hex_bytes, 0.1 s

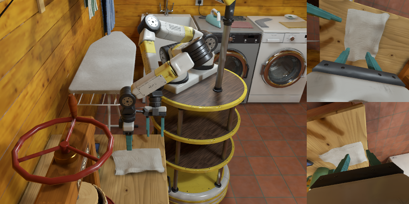R 21 898 1132, 1 87 -50, 100 0 2, 60. L -103 883 1041, 0 100 0, 2 0 -100, 60. Camera 986, 1 53 85, 100 -1 0

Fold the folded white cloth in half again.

7FB7F58197E08017D073F8558467F980480371874F
